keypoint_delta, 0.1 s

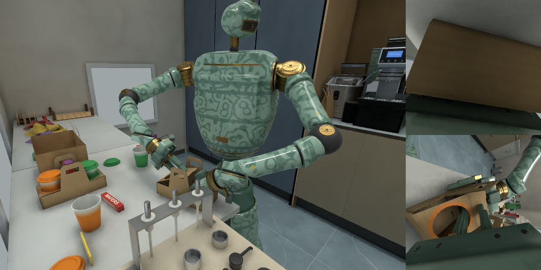R -73 362 658, 74 53 -41, 46 -85 -26, 23. L -52 430 641, -71 58 39, -48 -1 -88, 107. Base. Camera 456, 0 32 95, 100 -1 0

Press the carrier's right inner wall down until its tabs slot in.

R501504495502498501494515505 L500509501497494502498495502 B500500500
